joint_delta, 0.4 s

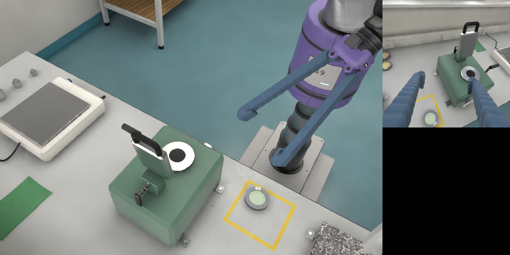R joints -18 24 144 -116 37 -22, 650 -34 344, 57 -39 -72, -49 -87 7, 130. Torso joints 330. Camera 1186 84 1005, -54 -34 -78, -55 84 1

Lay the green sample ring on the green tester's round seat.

R513584498396461633500
